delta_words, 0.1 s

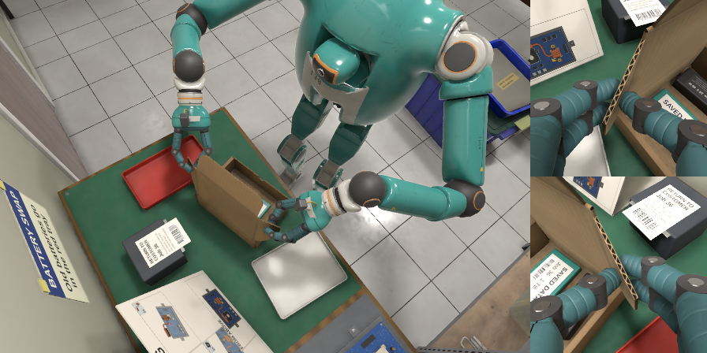R -131 743 383, 3 62 -78, -100 0 -4, 0, tips 0 -6 145, 12 7 146, -12 14 147. L 62 744 229, -77 62 -17, -21 1 98, 0, tips 0 8 145, 12 -6 145, -12 -11 148. Base. Camera 911, 6 90 43, 100 -6 0

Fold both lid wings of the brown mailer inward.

R right 9 away 1 tipaway 1 cw 9 open 1t500507497i500495498m500490496 L left 1 down 2 away 9 tipaway 1 ccw 9 tipright 1t500493497i500503499m500513495 B500500500
